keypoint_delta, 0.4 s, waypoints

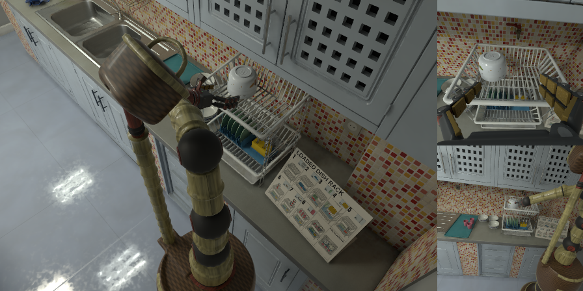R 30 935 999, 67 44 60, 70 -11 -70, 132. Base. Camera 1424, 0 79 61, 100 0 0

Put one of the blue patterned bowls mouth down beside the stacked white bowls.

R500499499 B489550481
